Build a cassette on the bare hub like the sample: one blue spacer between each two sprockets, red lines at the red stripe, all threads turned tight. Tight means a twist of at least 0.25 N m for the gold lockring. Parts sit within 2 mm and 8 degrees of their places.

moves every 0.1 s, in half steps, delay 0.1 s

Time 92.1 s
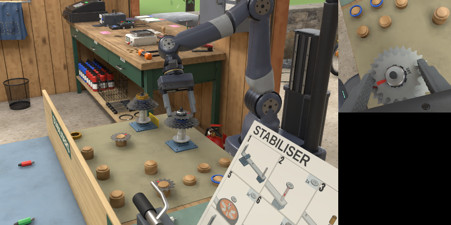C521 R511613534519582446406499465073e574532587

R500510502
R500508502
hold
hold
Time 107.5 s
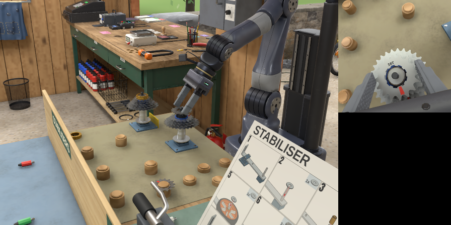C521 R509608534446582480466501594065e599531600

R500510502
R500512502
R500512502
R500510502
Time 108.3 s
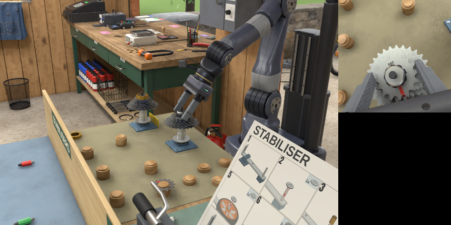C521 R509613534446582480466501594065e597531598

hold
R500500502500500500510
R500500500500500500508
hold
hold
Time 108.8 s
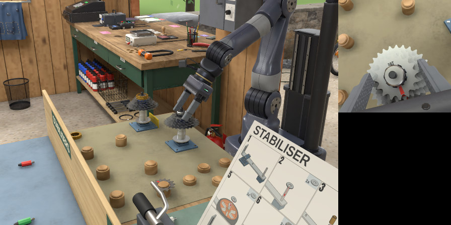C521 R509613534446582480466501594073e597531599

R500498502
R500486502
R500470498
R514458486500498500500
R533456468500494500482
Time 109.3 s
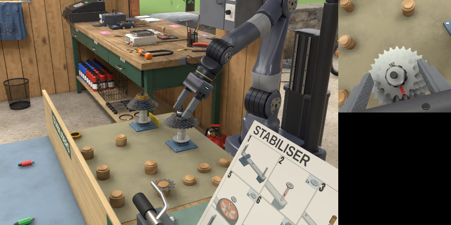C521 R509610534446582480466501594073e598531599

R554472449500490500500
R568494433500486498500
R575510426500484498500
R575516424500484498500
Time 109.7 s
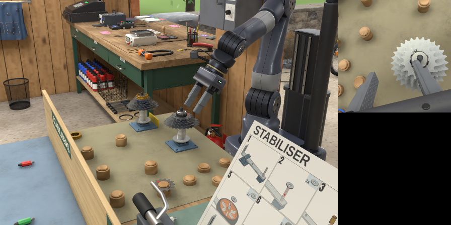C521 R520604524448582477460501592055e598532603

R577518424500482498500
R575518426500482500500
R573524425500482500500
R573532425500482498500
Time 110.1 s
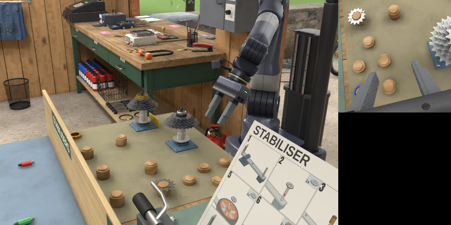C521 R536608507451582471449500586055e592531599

R567544429500482498500
R558556433500484498500
R540564447500486498500
R523566463500488498500
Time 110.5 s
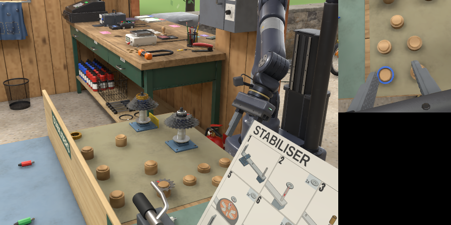C521 R550615493455583466439500580055e588530587

R509554481
R501540492
R498520498498498500500
hold
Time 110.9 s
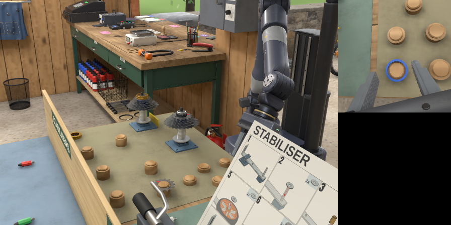C521 R554629486458583464434500575055e587532576

hold
hold
R496508499
R493520495
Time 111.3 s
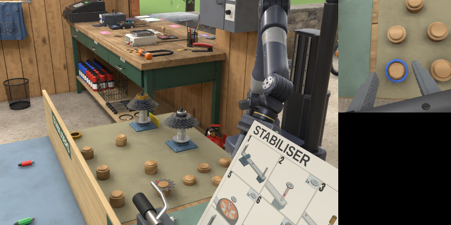C521 R554630486458583463434500575055e587532576

R489524492
R491522493
R493518495
R494512497
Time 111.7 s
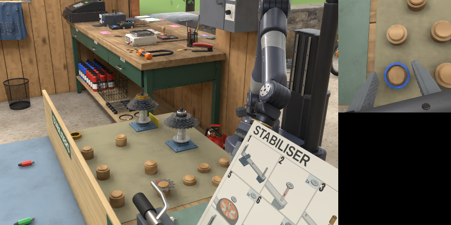C521 R552635484458583463434500575055e586533571

R496506499
hold
hold
R500498502500500500468
hold
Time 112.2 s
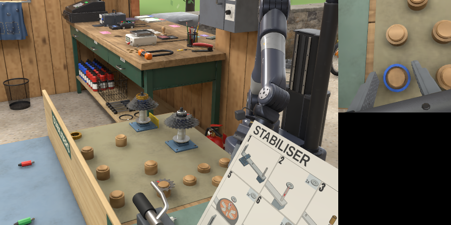C521 R552636483458583463434500575055e585533569

hold
hold
hold
R500500502
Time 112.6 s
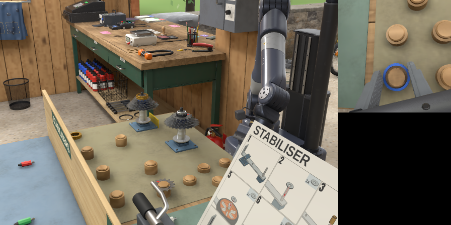C521 R552636483458583463434500575041e585533569

R500498502
R500488502
R500472502
R497452506
R492438511
R483422520
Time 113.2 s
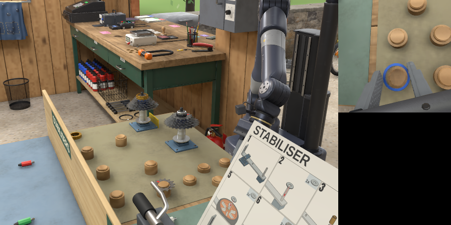C521 R552631484458583463434500575041e586532573

R471416532
R459422549
R449436563
R439452572
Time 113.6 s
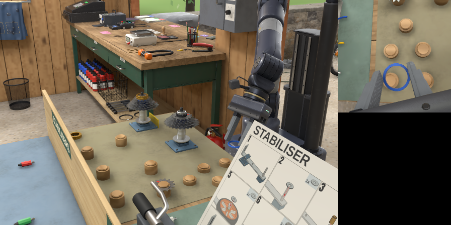C521 R546614490459583463434500575041e588530587

R435468576
R432478579
R435482578
R435484578
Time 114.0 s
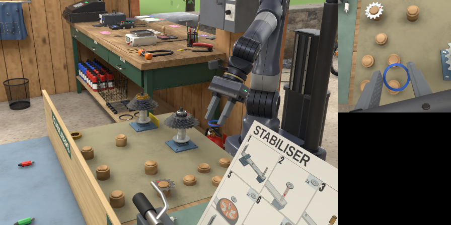C521 R532606506459583463434500575041e593531600

R432484579
R432484579
R435486576
R445498561
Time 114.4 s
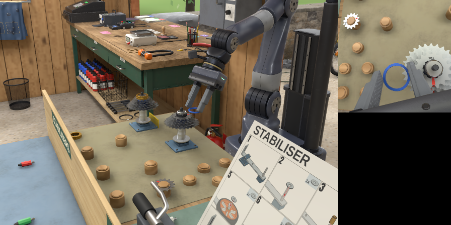C521 R518602524458583463434500575041e601532602

R459514545
R478526525
R493526509500500498500
R500516502
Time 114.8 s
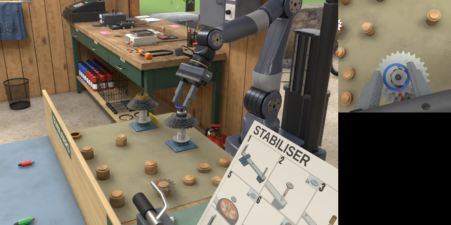C521 R509603533458583463434500575041e602532599

R500506500
hold
hold
R500500502
R500504502500500502500
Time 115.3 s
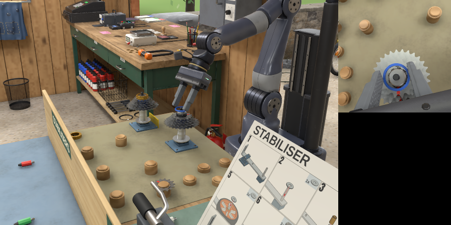C521 R509606534459583463434500575041e601531598

R500508502
R500510500
R500510500
R500510500
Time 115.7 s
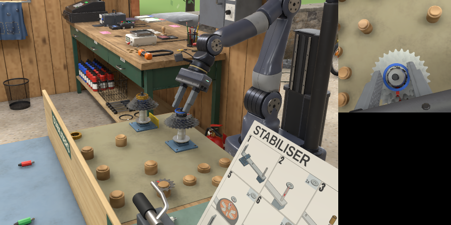C521 R509608534458583463434500575041e601531598

R500510502
R500512502
R500512502
R500510502
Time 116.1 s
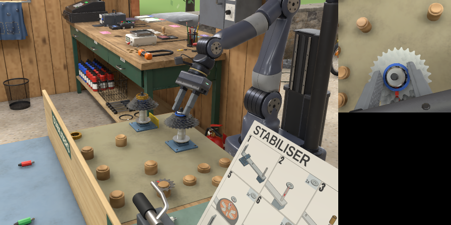C521 R509611534458583463434500575041e600531598

R500506500
hold
hold
hold
R500500502500500500510
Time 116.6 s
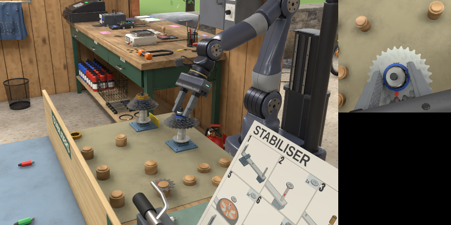C521 R509612534458583463434500575041e599531597

R500500502500500500508
hold
hold
R500490500500500500525
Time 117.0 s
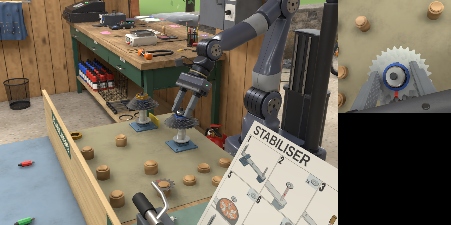C521 R509612534458583463434500575049e599531597

R498476500
R496466485500498500500
R493464461500494500500
R491478432498490500500
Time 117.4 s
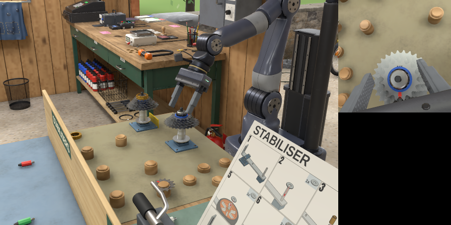C521 R508607532458583463433500574074e600531598

R488500410498484502500
R486516401500480502500
R486520399498478502500
R486522397498476500500
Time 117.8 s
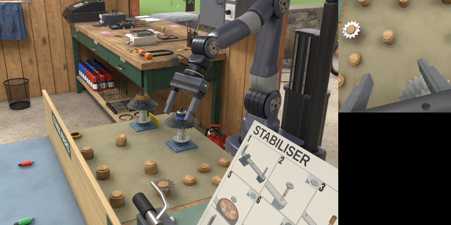C521 R506607512463583458424499565074e589530591

R486524399498476500500
R486524399498476502500
R488524401496478501500
R487528403496478499500
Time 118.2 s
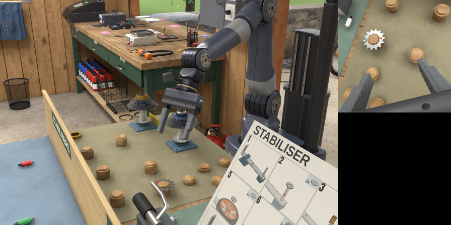C521 R503612490470582451414499551074e576532577

R485534403498478500500
R488538415498482502500
R490542428498484502500
R493538451498490500500
